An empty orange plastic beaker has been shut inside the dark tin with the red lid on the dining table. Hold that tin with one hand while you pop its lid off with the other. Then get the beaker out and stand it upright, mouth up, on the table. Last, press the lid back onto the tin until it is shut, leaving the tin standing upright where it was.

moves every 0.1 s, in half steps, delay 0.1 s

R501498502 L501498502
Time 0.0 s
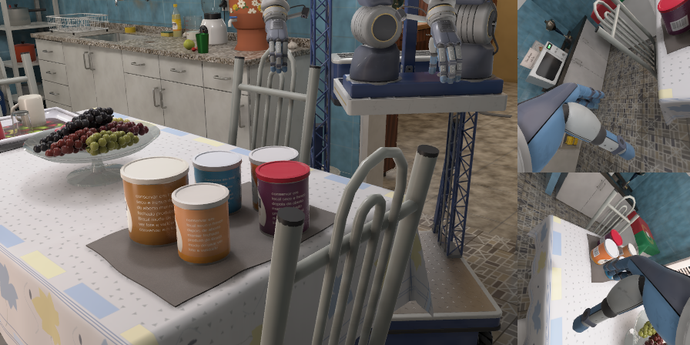C520 R512562614500600500501500400081t513490603i518589604m503590605r489590602e561455654 L599561562500600500499500600081t513510603i518411604m503411605r489410602e633457637

Rt500499500i500502500
Rt500493497i500508496m500505498r500502499
Rt500486492i500515491m500512493r500508496
Rt499483488i500519487m500516489r500513492
Rt500485488i500518486m500515488r500514490
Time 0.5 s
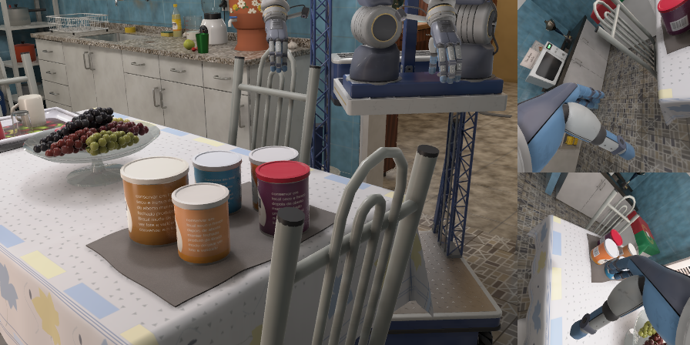C520 R512562614500600500501500400081t512477597i518601598m503600599r489597599e561455654 L599561562500600500499500600081t513510603i518411604m503411605r489410602e633457637

Ri500509491m500511492r500514489
hold
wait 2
Rm500500499 Lt500501500i500498500
Lt500507497i500492496m500495498r500498499
Lt500514493i500486492m500490494r500492496
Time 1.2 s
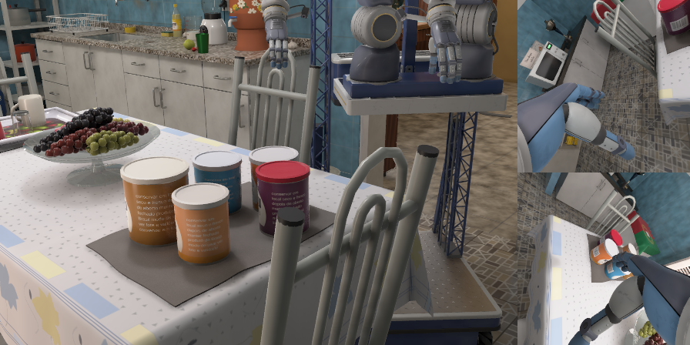C520 R512562614500600500501500400081t513469589i518610589m503611591r489611588e561455654 L599561562500600500499500600081t513511603i518410604m503410605r489410602e633457637

Lt499517489i500481487m500483488r500488493
Lt500515488i500485489m500487490r500482488
Lt499509492i500491491m500491493r500487490
Lt501504495m500494495
Lr500497496
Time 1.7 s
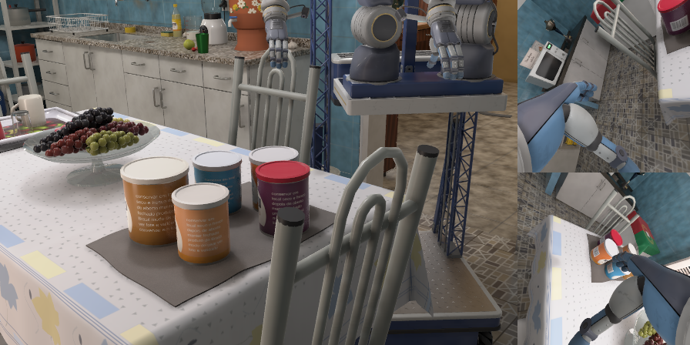C520 R512562614500600500501500400081t513469589i518610589m503611591r489611588e561455654 L599561562500600500499500600081t512531590i518392591m503393593r489391590e633457637

Ri500499501m500499501r500499501 Lt501500500i500501501m500499500r500501500
R501498489500502500500t500502502m500500501r500496503 L494500496499500504500t500496504i500504504m500504504r500505504
R500496468500504500500t500512508i500493505m500496502 L484502484502502512500r500504504
R498494442500508500500t500503503i500496503m500497503 L474504471502502520500t500496504i500505504m500505504r500504504
R497490419500510500500t500511507i500493504m500495502r500499501 L461506458503504528500t500497502
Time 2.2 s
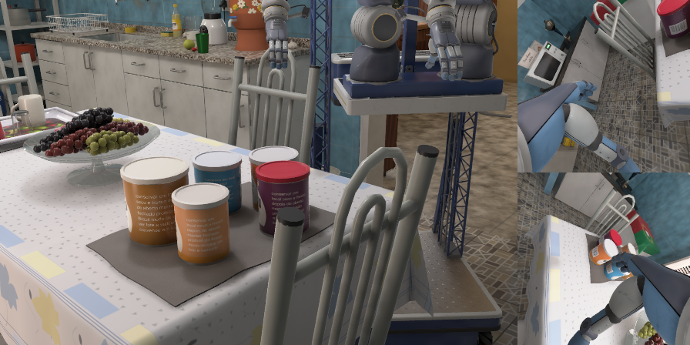C520 R512561609500600501498501400081t513474593i518606592m503609592r489607590e561455652 L596561560494600501500499600081t513528592i518394594m503394595r489394592e632458634

R498488408498512501500t501530512i499482507m500489504 L457510451503504535500
R498490404498512501500t500503502i500497502m500498501 L454510450503504535500
R498490404500512500500t500489493i500506497m500503500 L453508452503504535500t500489506i500509504m500505502
R497488400500514500500t500481490 L452508448503504537500t500498501i500501500m500501500e450532462
R497488398498514501500 L451508444502504537500t500489505i500507503m500504501e459536452
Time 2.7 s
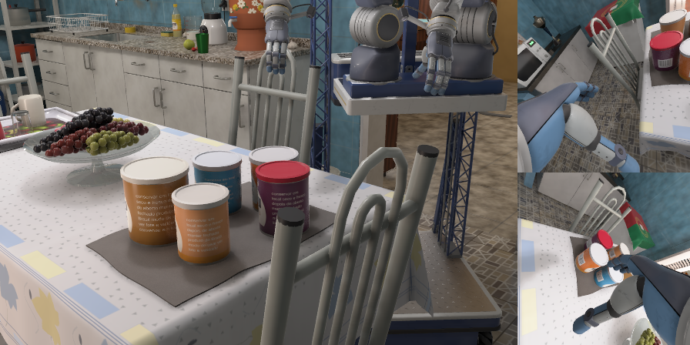C520 R511559584500600501487501401081t513479597i517602595m503605595r489607591e558457644 L583564546464593505505496600081t513521597i518401597m503398597r489396593e622465623

R497488398498514501500i500502499 L451510444502504537500t500504498i500495498m500498499e473540443
R498488398498514501500 L451510446503504537500e480544439
R498488396500514500500 L451512446503504537500m500497499
R496488396500514500500 L451512444503504537500
R498488396498514501500 L451512444504504539500
